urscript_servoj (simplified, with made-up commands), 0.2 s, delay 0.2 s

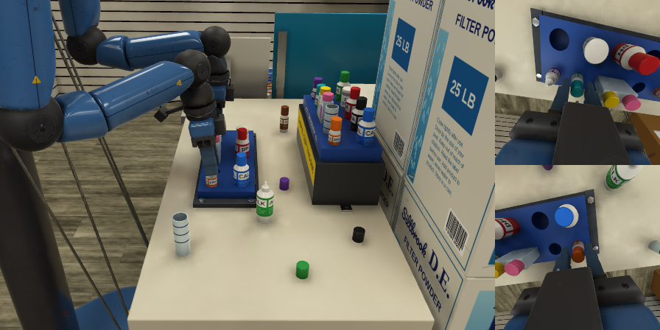R joints -33 -15 113 -6 -93 44, 334 -78 80, 15 -3 -99, -19 -98 0, 31. L joints -17 -7 107 0 -100 5, 375 127 79, -1 0 -100, -20 -98 0, 31. Torso joints 845. Base. Camera 235 -916 566, 18 85 -50, 98 -20 1
right: servoj([-0.5794, -0.2548, 1.9807, -0.1063, -1.6194, 0.7599])
right: rq_move(171)
left: servoj([-0.2950, -0.1298, 1.8714, -0.0014, -1.7480, 0.0923])
left: rq_move(171)
set_torso([0.845])
set_base([0.000, 0.000, 0.0000])

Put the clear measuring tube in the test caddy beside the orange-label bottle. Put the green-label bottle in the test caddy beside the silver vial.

right: servoj([-0.5717, -0.2562, 2.0819, -0.1070, -1.7177, 0.7500])
right: rq_move(125)
left: servoj([-0.3063, -0.1132, 1.9833, -0.0014, -1.8760, 0.0947])
left: rq_move(108)
